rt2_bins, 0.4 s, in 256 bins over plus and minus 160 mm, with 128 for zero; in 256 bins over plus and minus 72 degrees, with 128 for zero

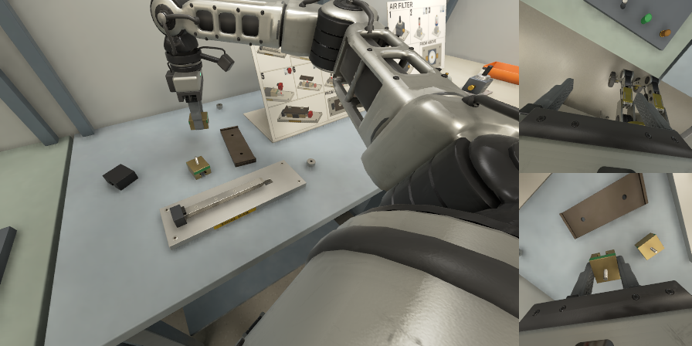R 529 -262 85, 1 0 -100, -82 57 -1, 40. L 271 330 155, 1 1 -100, 0 -100 -1, 110. Base. Head -44 45. Camera 99 -57 346, 51 -49 -71, -69 -72 0

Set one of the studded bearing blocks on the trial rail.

0 48 113 128 128 128 144 186 128 128 128 128 128 128 0 128 128 128 128 128
